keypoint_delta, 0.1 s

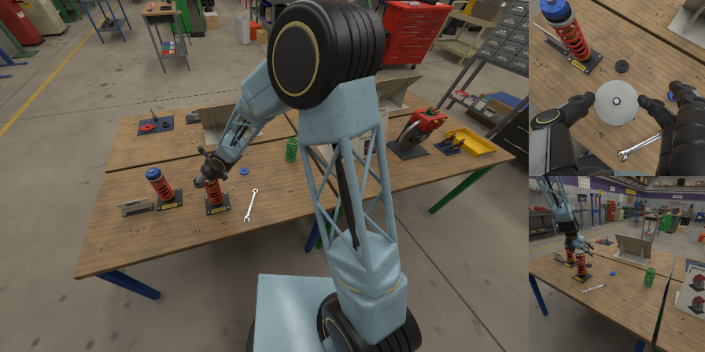R -254 689 593, -46 80 39, 65 1 76, 70, tips 0 -48 176, 30 95 176, 0 45 178, -30 94 176. Camera 935, 0 76 65, 100 0 0

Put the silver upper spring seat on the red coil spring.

R501517498509499513490498491t500521496i500501500m500468493r500500500
